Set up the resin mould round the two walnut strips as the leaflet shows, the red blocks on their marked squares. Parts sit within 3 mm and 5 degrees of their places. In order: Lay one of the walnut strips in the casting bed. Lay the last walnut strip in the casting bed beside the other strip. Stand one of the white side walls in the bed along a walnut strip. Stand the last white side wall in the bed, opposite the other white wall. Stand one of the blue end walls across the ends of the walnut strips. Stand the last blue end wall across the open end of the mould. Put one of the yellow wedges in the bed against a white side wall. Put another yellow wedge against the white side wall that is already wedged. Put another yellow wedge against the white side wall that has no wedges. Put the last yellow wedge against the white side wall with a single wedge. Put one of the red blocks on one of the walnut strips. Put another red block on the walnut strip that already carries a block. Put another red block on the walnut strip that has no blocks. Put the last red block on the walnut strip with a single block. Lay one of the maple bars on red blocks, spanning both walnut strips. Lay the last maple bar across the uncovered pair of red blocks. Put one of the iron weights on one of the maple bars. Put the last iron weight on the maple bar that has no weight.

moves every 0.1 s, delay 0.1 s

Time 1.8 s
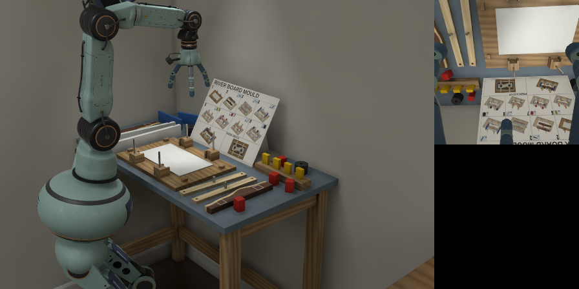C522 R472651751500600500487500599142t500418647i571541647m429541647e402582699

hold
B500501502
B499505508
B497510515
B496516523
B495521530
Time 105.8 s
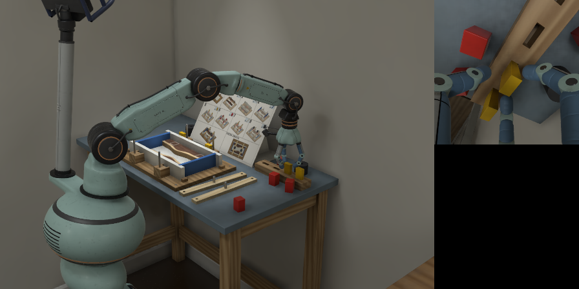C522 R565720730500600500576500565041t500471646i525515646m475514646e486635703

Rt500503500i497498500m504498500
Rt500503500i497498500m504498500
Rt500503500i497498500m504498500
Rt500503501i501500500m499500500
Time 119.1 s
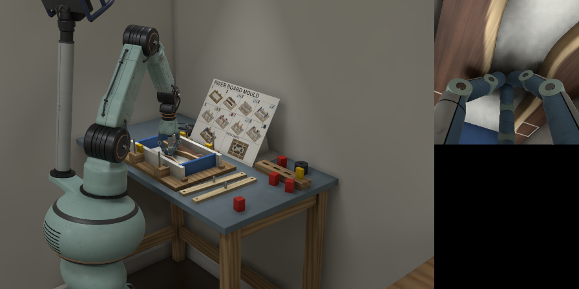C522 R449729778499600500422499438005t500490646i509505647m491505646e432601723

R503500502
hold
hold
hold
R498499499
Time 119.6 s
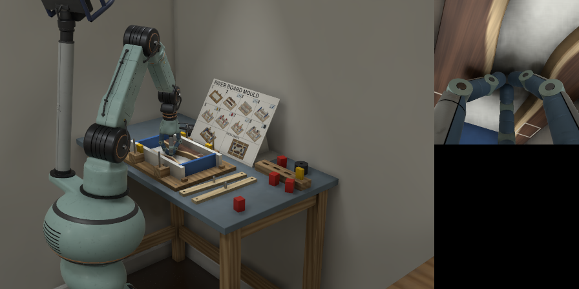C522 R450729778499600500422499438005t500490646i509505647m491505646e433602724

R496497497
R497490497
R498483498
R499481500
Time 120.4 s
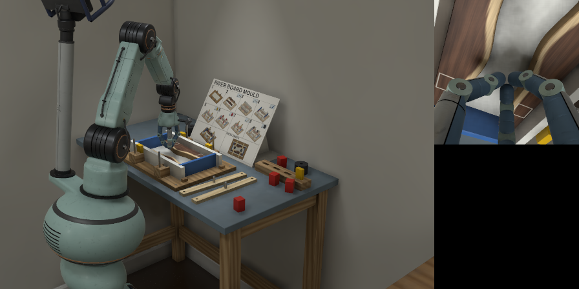C522 R449720777499600500422499438005t500490646i509505647m491505646e430597718

hold
R508499495t500494500i505503500m494503500
R517497489500501500500t500482500i516509500m484509500
R530494481500505500500t500476500i521512500m479512500
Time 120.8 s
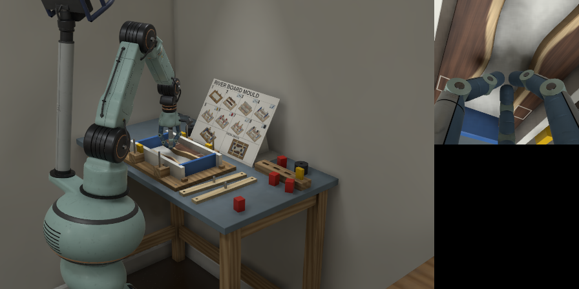C522 R452720775499600500421499438017t500483647i514508647m486508646e431597717

R540492475500512499500
R547491470500523499500
R551490468500533500500
R551490469499540500500
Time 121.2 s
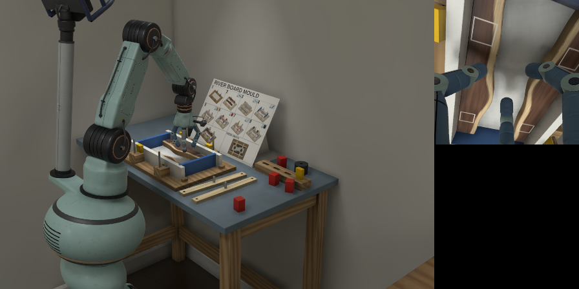C522 R471716763499600501406500466054t500465646i530518647m470518646e437595709

R549491470499544500500
R547491471499545499500
R547491471499545499500
R547492471499545500500
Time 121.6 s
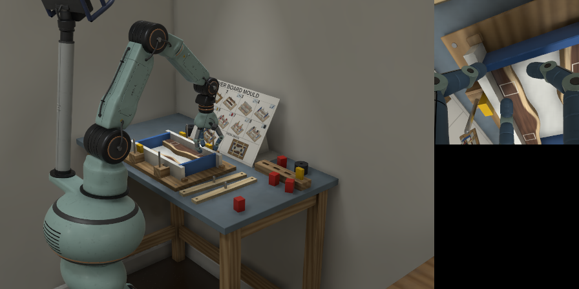C522 R492712750500600501405499532055t500464646i531518647m469518646e443595704

R548493472499545500500
R549494473499545499500
R549496475499545499500
R551498476500546499500
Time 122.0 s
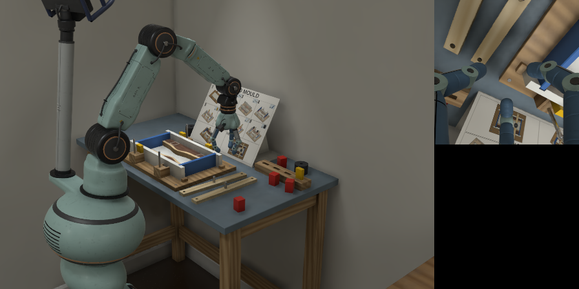C522 R513709738500600500447500585055t500464646i531518647m469518646e451598702

R552499478500545499500
R553501479500545500500
R552503481499545500500
R553505483499546499500
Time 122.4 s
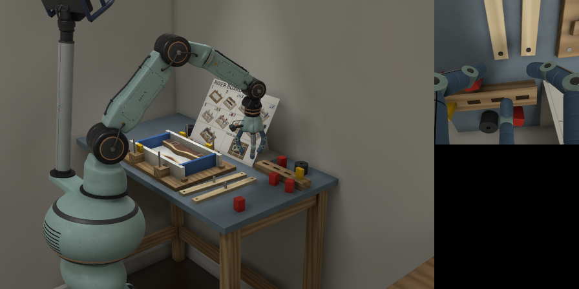C522 R536709729499600500512500599055t500464646i531518647m469518646e465607701

R554506484500545499500
R556508484500541499500
R557508484500535499500
R551507486500524499500
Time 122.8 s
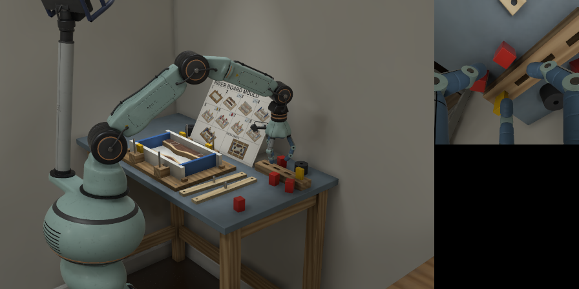C522 R560712722500600500567500574055t500464646i531518647m469518646e481624699

R542506488500514499500
R528504493500506499500
R517502496
R508500498
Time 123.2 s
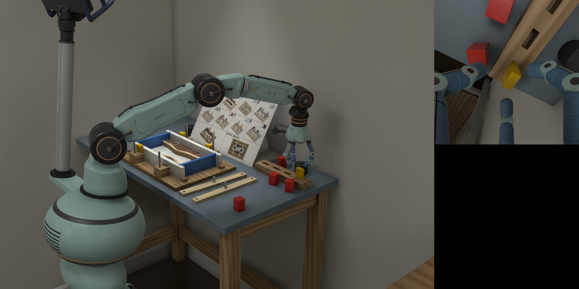C522 R574714718500600500576501565055t500464646i531518647m469518646e490640697

R504500499
hold
hold
hold
R501507501t500505500i495497500m504498500
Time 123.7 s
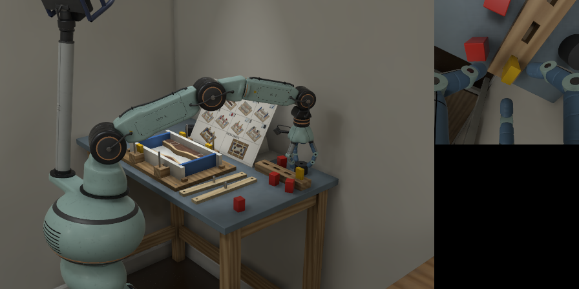C522 R575714718500600500576500565055t500464646i531518647m469518646e491641697

R501513501
R501514501t500505500m504498500
R500511500t500505500i495497500m504498500
R499507500t500505500i495497500m504498500
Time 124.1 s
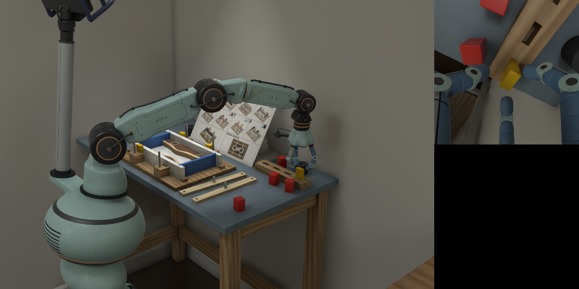C522 R575719718500600500576500565045t500470646i526515647m473516646e492643698

R500503500t500505500i495497500m504498500
Rt500505500i495497500m504498500
Rt500505500i495497500m504498500
Rt500505500i499500500m504497500
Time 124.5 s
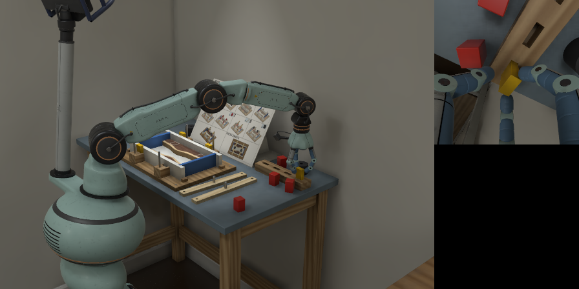C522 R575720718500600500576500565033t500476646i521512647m477514646e492643698

Rt500505500m499500500
Rt500505500
Rt500505500
Rt500505500
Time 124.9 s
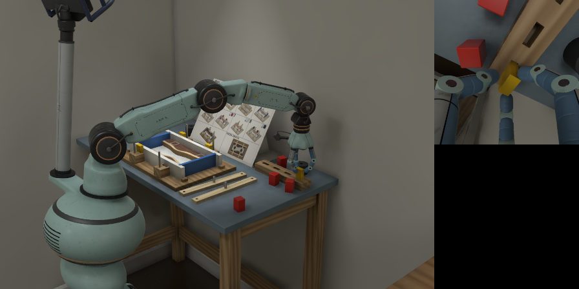C522 R575720718500600500576500565030t500483646i521512647m476513647e492643698

Rt500505500
Rt500505500
Rt500505500
Rt500505500
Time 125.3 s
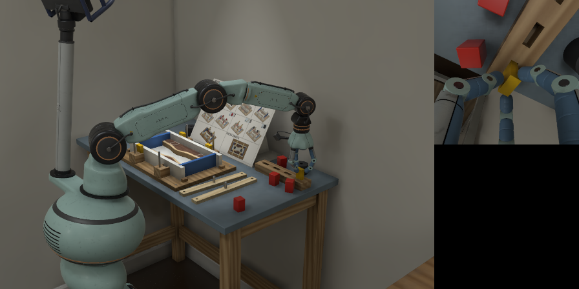C522 R575720718500600500576500565026t500489647i521512647m476514647e492643698

Rt500505500
Rt500506497i490494496m509495497
Rt500509494i483490491m516491493
Rt500507495i484491492m514492494
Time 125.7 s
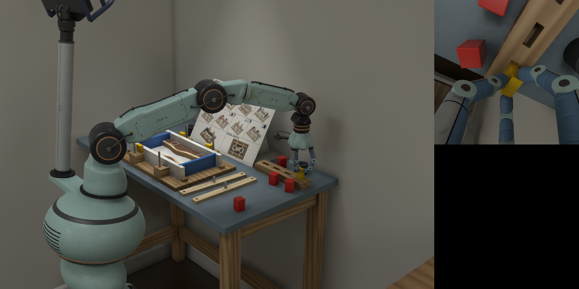C522 R575720718500600500576500565020t500494646i520511647m477512646e492643698

Rt500508494i483491491m516492492
Rt500510493i481491490m519492491
hold
R500498500t500510494
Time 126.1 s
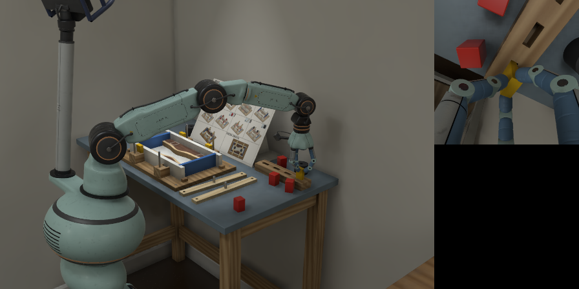C522 R575720718500600500576500565018t500494644i519510646m478511645e492643698

R500492500
R499483500
R496471500
R490462501500499500500
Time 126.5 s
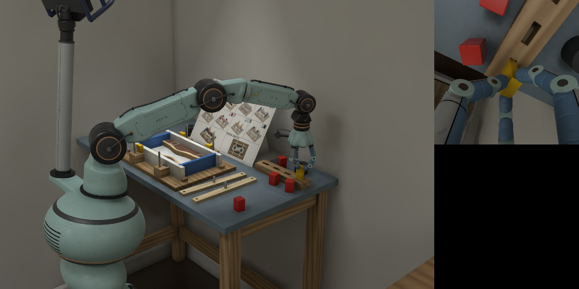C522 R575715718500600500576500565018t500494644i519510646m478511645e490640697

R477460503500494500500
R464464506500486500500
R452474508500473501500t500510494i479491489m520492490
R447485508500462501500t500512493i477490487m523491489
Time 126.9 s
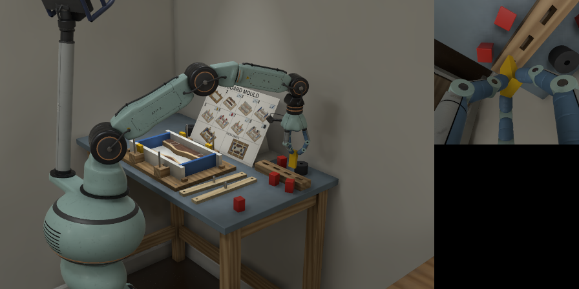C522 R563699720501600500565499576018t500494644i519510646m478511645e478619697

R448493508500457501500t500514492i474488485m525489487
R450497508500455502500t500515491i473488484m526489486
R452499507500455502500
R452499508500455502500
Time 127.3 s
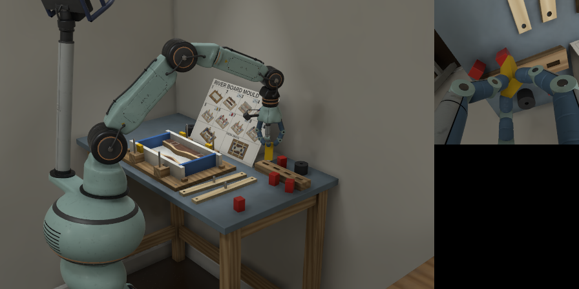C522 R541697723500600500507500600017t500495644i519510645m479512645e462603697

R453499508499455502500
R453499507499455501500
R453499507499455501500
R452498507499455501500
